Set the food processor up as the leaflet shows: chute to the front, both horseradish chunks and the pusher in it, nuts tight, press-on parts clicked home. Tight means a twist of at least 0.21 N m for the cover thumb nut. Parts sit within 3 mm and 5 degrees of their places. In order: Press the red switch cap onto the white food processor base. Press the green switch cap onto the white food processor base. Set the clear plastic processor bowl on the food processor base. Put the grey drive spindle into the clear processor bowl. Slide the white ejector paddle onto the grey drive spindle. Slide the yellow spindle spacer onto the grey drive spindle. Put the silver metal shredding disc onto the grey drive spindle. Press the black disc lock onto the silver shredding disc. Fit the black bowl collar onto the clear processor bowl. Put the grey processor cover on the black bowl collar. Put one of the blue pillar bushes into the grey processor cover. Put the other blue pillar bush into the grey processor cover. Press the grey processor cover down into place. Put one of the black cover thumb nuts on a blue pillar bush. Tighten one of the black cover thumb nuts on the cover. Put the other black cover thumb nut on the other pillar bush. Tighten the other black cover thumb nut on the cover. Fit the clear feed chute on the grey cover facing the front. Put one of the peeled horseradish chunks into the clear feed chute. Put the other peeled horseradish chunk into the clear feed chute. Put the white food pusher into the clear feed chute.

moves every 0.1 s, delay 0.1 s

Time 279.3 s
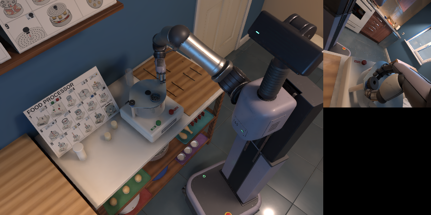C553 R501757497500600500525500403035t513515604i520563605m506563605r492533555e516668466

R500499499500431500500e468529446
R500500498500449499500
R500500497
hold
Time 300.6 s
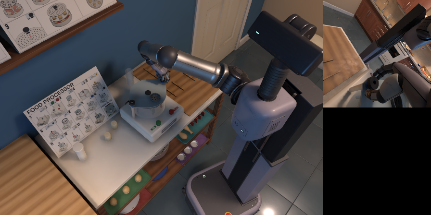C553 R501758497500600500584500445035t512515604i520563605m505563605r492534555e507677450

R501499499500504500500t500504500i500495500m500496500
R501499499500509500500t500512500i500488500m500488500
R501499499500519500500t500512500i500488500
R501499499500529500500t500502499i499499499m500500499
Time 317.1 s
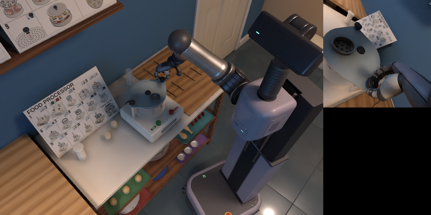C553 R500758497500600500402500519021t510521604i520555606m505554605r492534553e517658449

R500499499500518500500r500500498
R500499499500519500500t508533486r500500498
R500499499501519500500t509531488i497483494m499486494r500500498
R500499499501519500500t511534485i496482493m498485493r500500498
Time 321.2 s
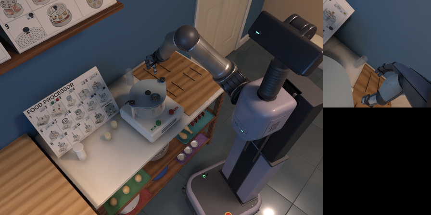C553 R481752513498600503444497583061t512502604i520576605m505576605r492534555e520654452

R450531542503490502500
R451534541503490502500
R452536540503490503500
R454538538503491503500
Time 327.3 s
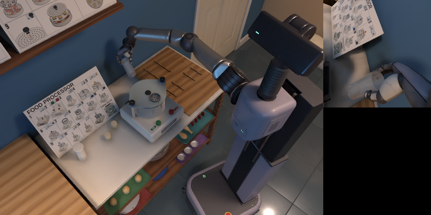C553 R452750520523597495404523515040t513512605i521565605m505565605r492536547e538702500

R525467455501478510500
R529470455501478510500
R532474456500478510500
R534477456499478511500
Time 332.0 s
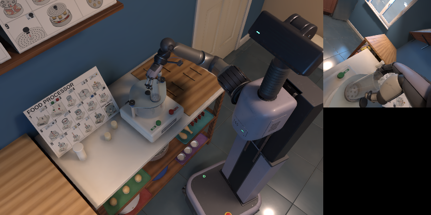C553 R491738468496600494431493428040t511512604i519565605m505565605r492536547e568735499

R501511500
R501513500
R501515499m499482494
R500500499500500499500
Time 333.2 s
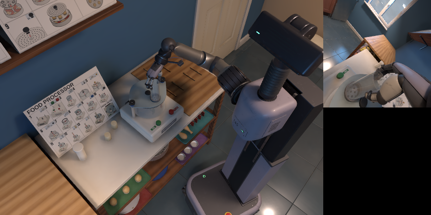C553 R491738469496600493431492428040t512512604i519566605m504565605r492536547e569735500

Rt502535489i499482496m501483495
hold
hold
hold
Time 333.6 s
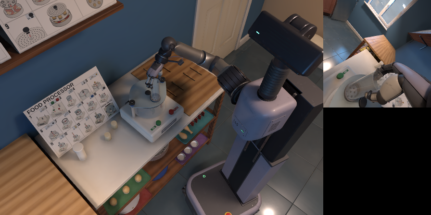C553 R491736469495600493431492428040t511513604i520565605m506565605r492536547e568735500

hold
Rt504531491i498484497m499484495
Rt503525495i498487498m499487497
hold
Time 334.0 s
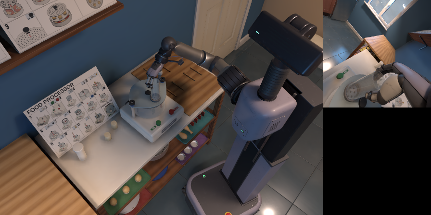C553 R491736469495600493431492428040t510512604i520565605m505565605r492536547e568735500

hold
R500500498502500499500t503526494
R498501495504499499500
R497501493506499498500
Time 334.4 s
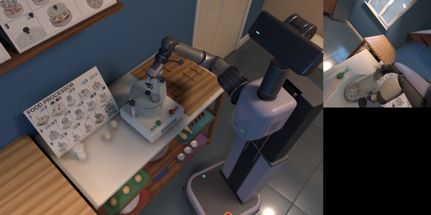C553 R491737468496600495431494428041t510512604i520565605m505565605r492536547e568734500

R497503494506499499500
R498504495504500499500
R499504496
R498502496
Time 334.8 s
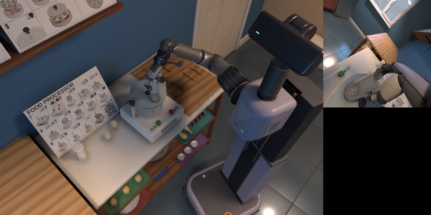C553 R490738467497600500431498427041t510512604i520565605m505565605r492536547e567732501

hold
R498501497500500501500t503528493m500487496
R500501499498500502500t504531492i499485497m500485495
R502502501496500504500t505534490i499483497m499484495
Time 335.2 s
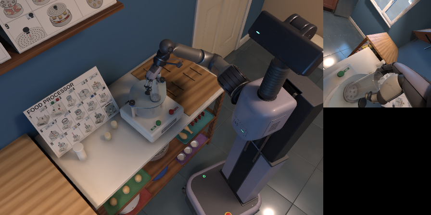C553 R490738467497600499431497427041t510512604i520565605m505565605r492536547e567732501

R504501503495500505500t504530492i499485497m499486495
R505502504495500505500t504526494i498488498m500488497e512515491
R504503503
R503504502498500502500
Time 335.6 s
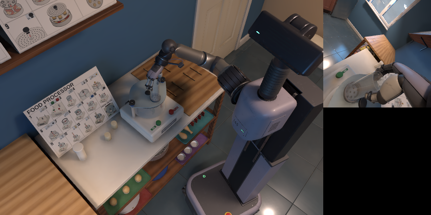C553 R491739468492599494432490428041t511512605i520565606m505565605r492536547e570736499

R502506500
R501506499
R501507499
R501507499
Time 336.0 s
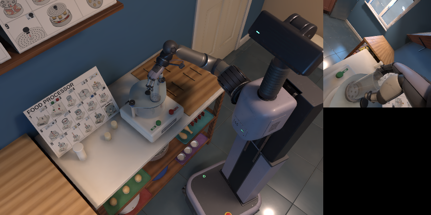C553 R491740468491599494432489428041t511512604i520565606m506565605r492536547e572737498

R500509499t503529492i499486497m499486496
R500511499t504532491i499484497m499484495
R499513500t504535489i498482496m499483494
R499515500
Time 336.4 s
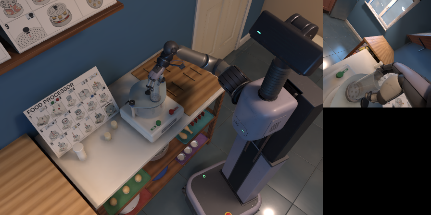C553 R491741468490599494432488428040t510513604i520565605m504565605r492536547e572738498

R498500499500500500500
R499500499500500499500
hold
hold
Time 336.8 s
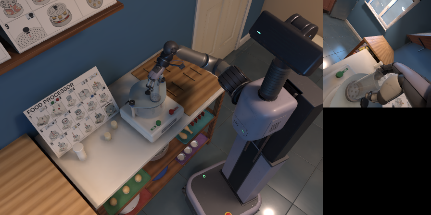C553 R491741468490599493432489428040t510513604i520565605m504565605r492536547e572737498

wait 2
Rt505533490m501484495
R500501499500500499500t502516498i499492499m500492499
Rt500499500i500501500m499500500
Rt500498500i500502500m499501500
R500501499t500498500i500503500m500503500
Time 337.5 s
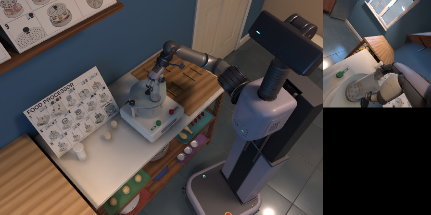C553 R491741468491599493432489428044t510510604i520567605m504567605r492536547e572737498

Rt500497500i500503500m500504500
Rt501491500i500508500m500509500r500499502
Rt502493500i500506500m501507500r500499504
R500497498t502496500m501503500r500499504
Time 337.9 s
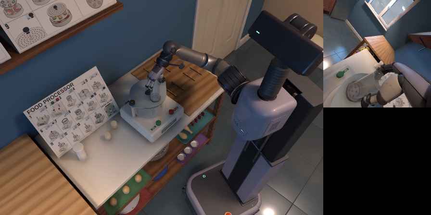C553 R491741468491599493432489428059t511503604i520574605m505575605r492535550e572737498

R500487499t502500500m501500500r500499505
R499475498t501501500r500499505
R497465492e480486507
R493462482501500499500e473482509
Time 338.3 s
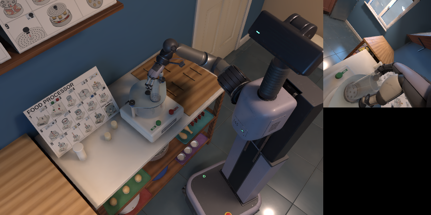C553 R491735468491599493432489428059t512503604i520575605m505575605r492534555e570735500

R486470468501501499500
R481482456
R478494450501502499500
R478501450
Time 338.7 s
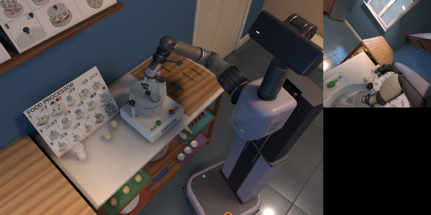C553 R486728457492600495431491428058t512503604i520575605m505575605r492534555e560727502

R482504457501501499500
R486504467
R492503479
hold
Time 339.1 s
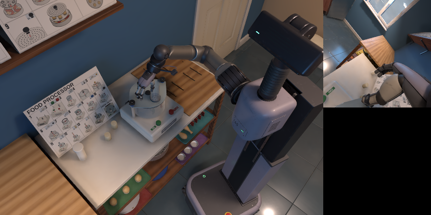C553 R481729445493600496430492429058t512503604i520575605m505575605r492534555e553720503

hold
hold
hold
hold
B502503496
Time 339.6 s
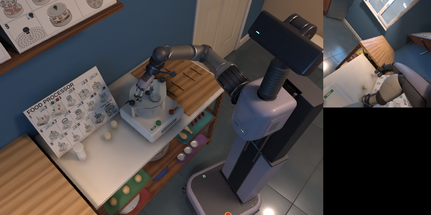C553 R481729444493600496430492429058t512503604i520575605m505575605r492534555e552720503

B505508488
B509515480
B512521472
B516527464
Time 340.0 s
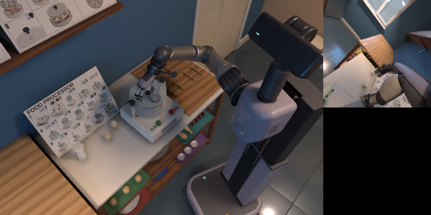C553 R482729445493600496426492433058t512503604i520575605m505575605r492534555e557720499

B520532456
B523536449
B526540443
B529545437
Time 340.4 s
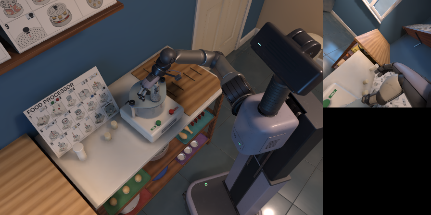C553 R487729445492600497416492447058t512503604i520575605m505575605r492534555e568720488

B532549432
B535552427
B536554423
B538555421
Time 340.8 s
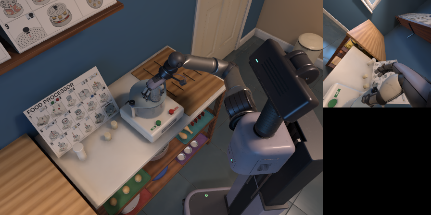C553 R492729443492600499407492464058t512503604i520575605m505575605r492534555e581720468

B539557419
B539558417
B539558417
B539557418
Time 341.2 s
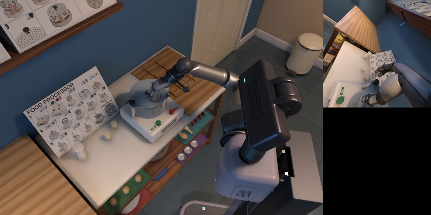C553 R498729440492600501401492491058t512503604i520575605m505575605r492534555e590720442

B539557419
B538555421
B536553425
B533550429
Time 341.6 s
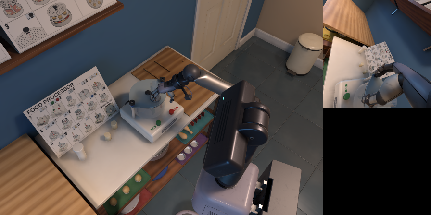C553 R502729437492600503401492512058t512503604i520575605m505575605r492534555e593720417

B531547433
B528544438
B525540445
B522535452
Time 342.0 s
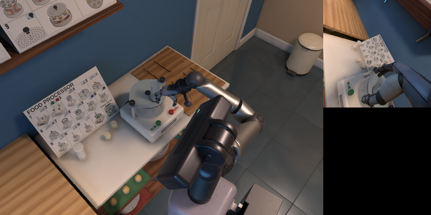C553 R505729434493600504405492530058t512503604i520575605m505575605r492534555e590720396

B519530458
B515524466
B511518474
B508513482
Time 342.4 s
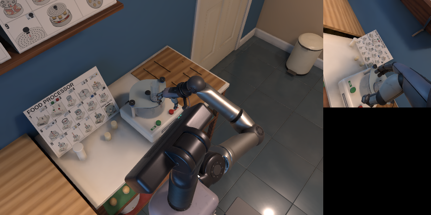C553 R506729431493600505409492540058t512503604i520575605m505575605r492534555e587720385

B504507490
hold
hold
hold
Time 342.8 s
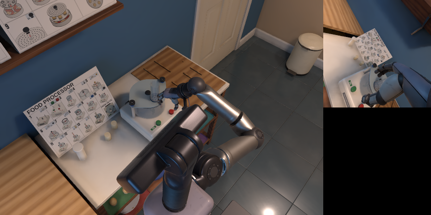C553 R507729431493600505410492542058t512503604i520575605m505575605r492534555e587720384

hold
hold
R487508500t500504500i500499500m500498500
R475518502500501499500t501515500i499493500m500493500r500500499
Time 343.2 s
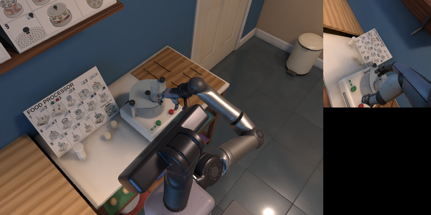C553 R506730431493600505410492542057t512504604i520575605m505574605r492534555e587719384

R460529503499501499500t500506500i500498500m500497500r499500500
R450535504499501499500t501517498i500491500m500491499r500500499
R444539504499501499500t500494500i500501500m500502500r500500501
R442541504499502499500i500502500
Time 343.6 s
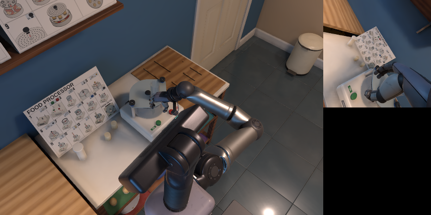C553 R490741432495600504410494543042t513514604i520569606m505569605r492534555e583709392

R442543505
R442543505500502499500
R442543505500501499500
R441543504499501499500
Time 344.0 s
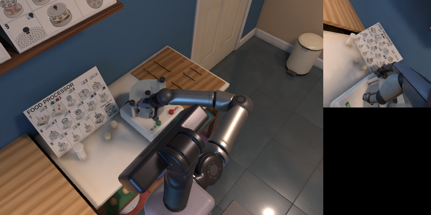C553 R475753434497600503411496545052t513507605i520572606m505572605r492534556e566689404

R440544503
R440544502499501500500
R440544502499501500500
R441544502
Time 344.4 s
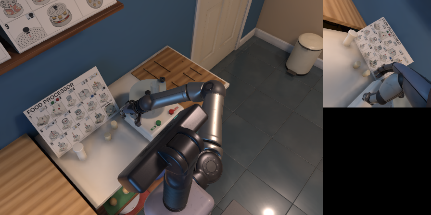C553 R457767435499600502411498546052t513507605i520572606m505572605r492534556e541685412

R441545502499501500500
R442545502e432532498
R445546502499501499500e434536492
R449545502
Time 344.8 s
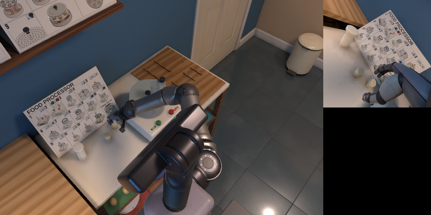C553 R439781436500600500411500546052t513507605i520572606m505572605r492534556e518693412

R460539501500501500500
R471531500
R484520500
R492510500
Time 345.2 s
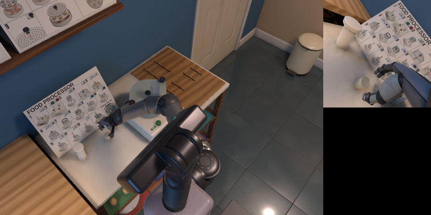C553 R428793436500600500412500547052t513507605i520572606m505572605r492534556e506703408

hold
hold
hold
hold
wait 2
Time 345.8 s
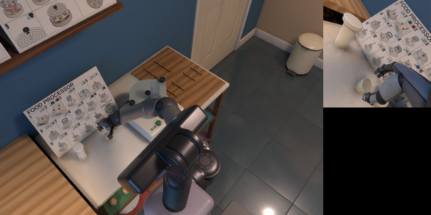C553 R428794437500600500412500547052t513507605i520572606m505572605r492534556e504704407

hold
R501498499
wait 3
R501508497500500499500t500505500i500497500m500496500
R501517497i500496500m500495500
R500522496t500505500i500496500m500495500
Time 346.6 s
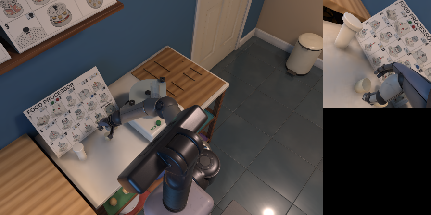C553 R428796436500600500412500547046t513510605i520569606m505569605r492534556e504705407

R500521498t500504500i500496500m500495500
R500514498t500504500i500495500m500495500
R500508499t500504500i500495500m500495500
Rt500504500i500494500m500495500
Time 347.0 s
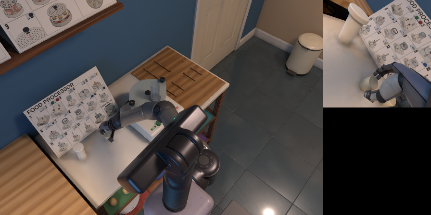C553 R428801436501600500412501547037t513514605i520565606m505564605r492534556e502709406

Rt500504500i500494500m500495500
Rt500504500i500494500m500495500
Rt500505500i500494500m500495500
Rt500502499i500498499m500499499
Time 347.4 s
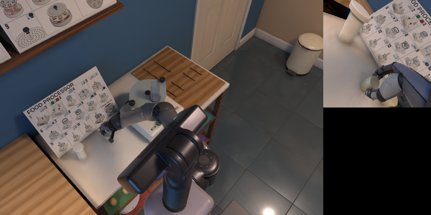C553 R428802436501600500412501547028t513517605i520558606m505558605r492534556e502710405

Rt500508498i500496499m500498499r500500499
Rt501514497i499494498m500496498r500500497
R500496499t501515496i499493498m500494498
R501484499500501500500t501515497i499492498m500493498
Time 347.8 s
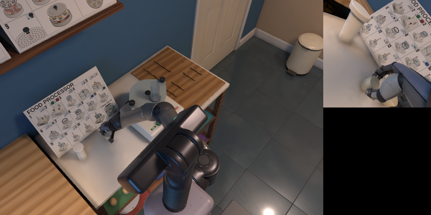C553 R428802436501600500412501547026t513519604i520558605m505558605r492534553e502710405

R502468500500502500500r500500498e511478508
R505450502500503500500r500500498
R510437504500504500500t502514497r500500498
R517431506500504500500
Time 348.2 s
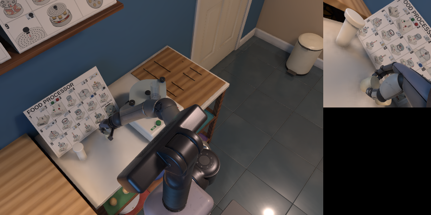C553 R429792437501600500413501549026t513519604i520558605m505558605r492534551e507700408

R523430508500505500500r500500498
R529432511500505500500e544460507
R533434513500505500500
R537436515500504500500r500501498
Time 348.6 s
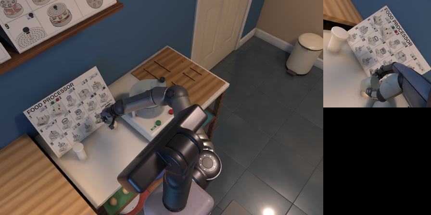C553 R436770440500600500416500554026t513519604i520558605m505557605r492534549e520686411

R540438517499504500500
R543441518499505499500
R545444519499505499500
R548446521500505499500r500501499e551491493
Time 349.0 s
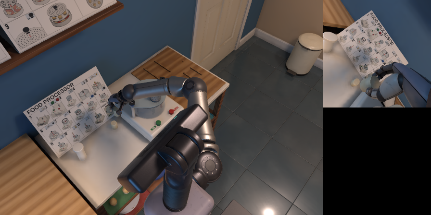C553 R448751447500600500419500558026t513519604i520558605m505557605r492535548e535679410

R550448522500504500500e550497492
R552450523500504500500e548501491
R553452523500504500500e544504490
R554455524500505500500
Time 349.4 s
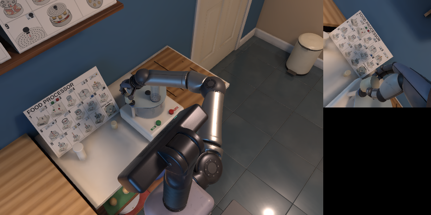C553 R464735454500600500422500562026t513519604i520558605m505557605r492536547e551678408

R556459525500505499500
R557466526499505499500
R556475526499504499500
R545491521500504500500
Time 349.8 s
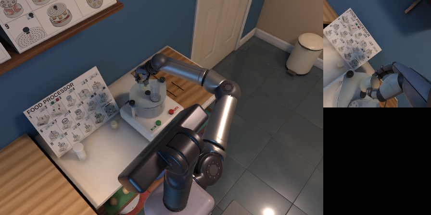C553 R482723463500600500425500566026t513519604i520558605m505557605r492536547e561681405

R531504514500503500500
R517509507
hold
hold
